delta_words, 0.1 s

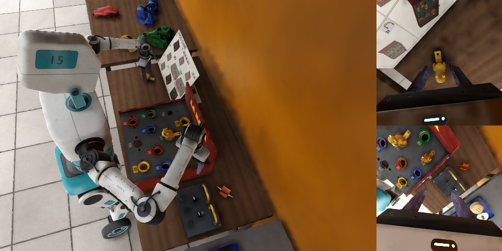R 73 1071 513, 0 100 0, 84 0 -55, 80. L -195 1364 1312, 0 100 0, -30 0 -95, 67. Base. Camera 1400, 5 83 56, 100 -6 0

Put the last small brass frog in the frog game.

R right 0 L down 9 tipaway 0 B500500500
